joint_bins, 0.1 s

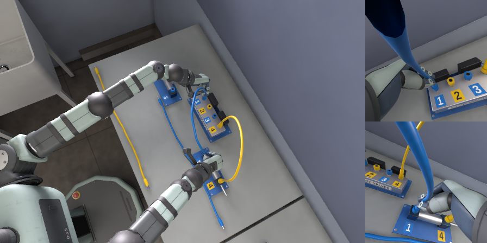R joints 126 -13 15 79 5 -1 37, 648 5 105, 13 42 -90, 97 -24 3, 1, tips 14 30 105, 20 41 105, 6 46 107, -8 35 51. L joints 97 10 -26 20 -39 -21 53, 752 251 102, 13 -40 -91, -97 -25 -3, 0, tips 14 -32 106, 22 -43 106, 5 -36 102, -8 -35 50. Torso joints 658. Base. Camera 447 -77 1009, 17 26 -95, 91 -42 5

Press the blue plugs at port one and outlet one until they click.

127 130 130 128 130 128 126 0 128 129 128 128 128 128 128 127 128 128 128 128 139 122 110 144 119 142 139 0 128 135 129 128 121 129 129 122 129 128 128 129 128 128 128 128
